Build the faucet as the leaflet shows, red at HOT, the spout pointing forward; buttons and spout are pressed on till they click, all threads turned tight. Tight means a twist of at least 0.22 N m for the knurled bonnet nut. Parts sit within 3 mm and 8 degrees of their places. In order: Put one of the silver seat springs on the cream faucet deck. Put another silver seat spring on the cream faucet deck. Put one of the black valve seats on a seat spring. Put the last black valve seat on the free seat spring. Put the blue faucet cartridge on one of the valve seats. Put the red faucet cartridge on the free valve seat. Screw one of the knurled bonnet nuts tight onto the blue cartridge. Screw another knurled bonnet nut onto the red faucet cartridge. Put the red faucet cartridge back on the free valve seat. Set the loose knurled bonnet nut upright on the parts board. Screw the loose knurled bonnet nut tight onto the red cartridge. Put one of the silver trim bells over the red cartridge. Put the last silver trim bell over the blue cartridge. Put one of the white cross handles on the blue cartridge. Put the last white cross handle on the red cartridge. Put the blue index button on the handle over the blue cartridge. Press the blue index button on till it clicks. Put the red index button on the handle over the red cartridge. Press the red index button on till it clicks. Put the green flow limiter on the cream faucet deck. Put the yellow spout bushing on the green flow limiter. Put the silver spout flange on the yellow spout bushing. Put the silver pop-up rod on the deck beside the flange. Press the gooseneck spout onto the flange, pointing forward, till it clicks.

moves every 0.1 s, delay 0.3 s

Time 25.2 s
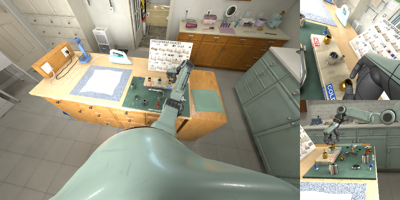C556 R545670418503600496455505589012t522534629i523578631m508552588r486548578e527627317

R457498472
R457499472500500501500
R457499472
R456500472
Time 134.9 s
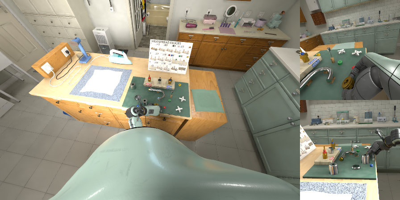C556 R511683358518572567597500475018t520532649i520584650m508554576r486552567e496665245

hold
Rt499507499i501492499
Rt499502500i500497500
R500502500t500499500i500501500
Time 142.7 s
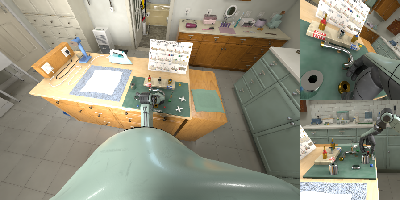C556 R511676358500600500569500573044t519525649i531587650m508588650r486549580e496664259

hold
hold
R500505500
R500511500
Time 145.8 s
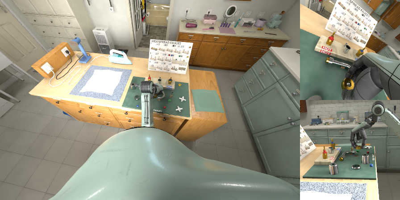C556 R507663377500600500555500584031t520531649i531582650m508581650r486550570e496658281

R490486548501490500500
R490488548501491501500
R490490548501491501500
R491492548501490500500
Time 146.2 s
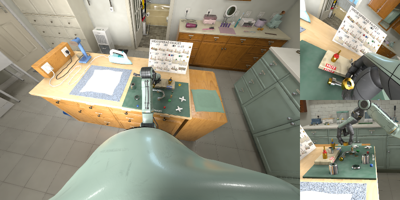C556 R503656398501600499542501591031t520532649i530582650m507581650r486551568e496649300

R491494544502490500500
R492497538502491500500
R495501526502492501500
R498503515501494501500
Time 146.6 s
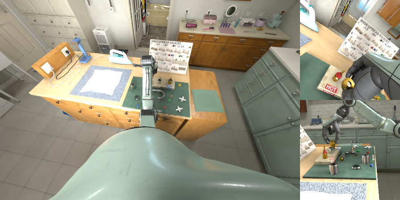C556 R499652419500600499528501596031t520532649i530582650m507581650r486551568e496637315

R500504506501497500500
R500503501
hold
Rt500517495r500501499
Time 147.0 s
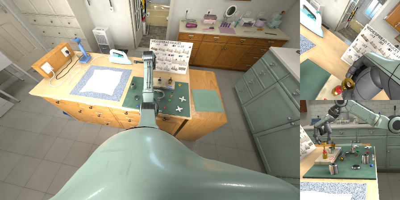C556 R497653427500600499519501598031t520532649i530582650m507581650r486551568e496632319

R500501500
hold
hold
R499502499
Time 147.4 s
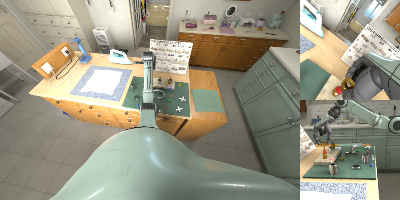C556 R497653427500600500519500598031t520532648i530582650m507581650r486552567e496633319

R499506499
R500511500
R500514500
R500515500
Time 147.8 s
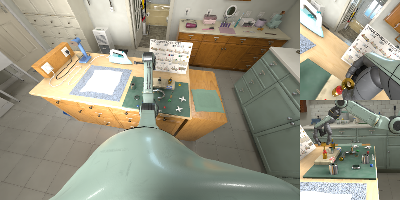C556 R497655427500600500519500598031t520532648i530582650m507581650r486552567e496633318

R500514500
R500512500
R500509499
R500504500
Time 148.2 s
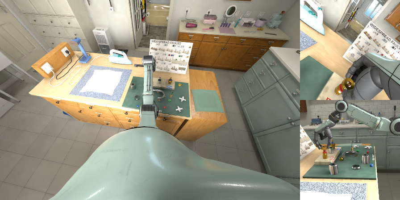C556 R497661427500600500519500598031t520532648i530582650m507581650r486552567e496635316

R500501500
hold
hold
R500500500501500500500
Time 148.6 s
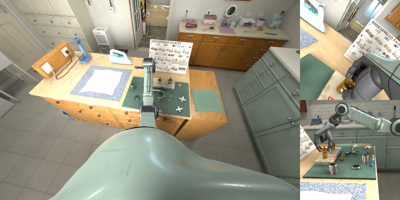C556 R497664427500600500519500598031t520532648i530582650m507581650r486552567e496636316

R500502499502500500500
R500503499
R500503500
R500503500500504500500
R500503500500509500500t499517496
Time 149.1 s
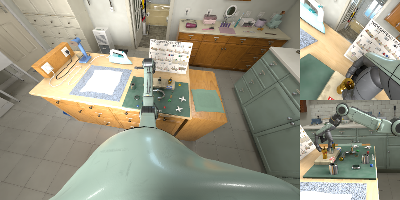C556 R497665427500600501519499598031t520532648i530582650m507581650r486552567e496637314

R499503500500512500500
R499502500500514500500
R499502500500514500500
R500503500500514500500
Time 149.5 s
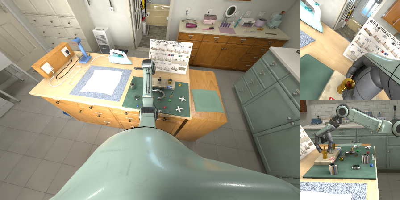C556 R497666427500600502528498596031t519531648i530581650m507581650r486552567e495637314

R500503500500514500500
R500501500500514499500
R500501500500514499500
R500501500500513500500t502517496
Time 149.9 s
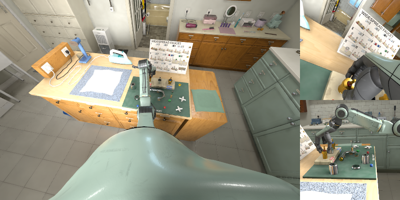C556 R497667427500600502548498588031t518531648i530581650m507581650r486552567e492636315

R500501500500508500500
R500501500499503500500
hold
R500501500500500500500
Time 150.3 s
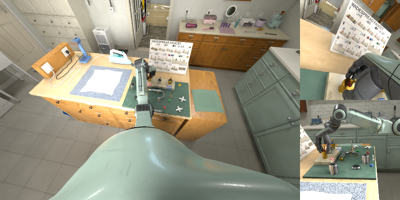C556 R497667427500600502564498577031t517531648i530581650m507581650r486552567e489634318

Rt502513497i499493498m500493497
R500502500t501504499i500498499m500498499
R500503500t500499500i500501500m500501500
hold
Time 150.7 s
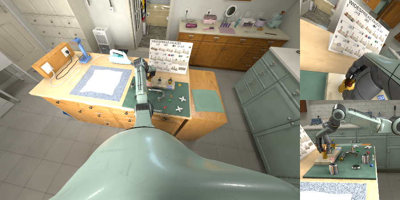C556 R497667427501600502565498576031t518531648i530581650m507581650r486552567e489633318

R501503500499500501500t500499500i500501500m500501500
R503505503495500504500i500501500m500501500
R506507507490500507500t500497500i500503500m500503500
R508507510489500509500t501494500i500506500m500506500r500498504
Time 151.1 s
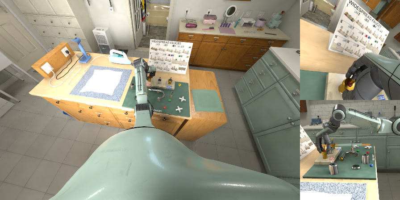C556 R497668427500600501565499576035t518529649i530583650m507583650r486552567e489633318

R508504511491500508500t502495500r500497507
R503502513495500505500t503499500r500497509
R497500515t504504500m501501500r500498507
R498499517t504508499r500500506
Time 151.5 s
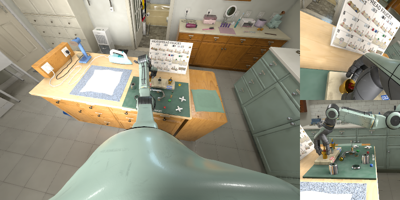C556 R499671430489598486564518574051t517518649i530588650m507588650r486550570e493622328

R503499518t503511499
R510499516t501512499
R515498512t499512499r500500501
R518499505t496511499
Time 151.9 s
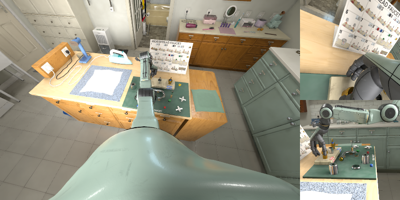C556 R498671436487598484564520574054t522516649i530589650m508589650r486549579e494612334

R519499499t494507499
R516500493t492503500
R512501488t493499500
R507501485t494496501
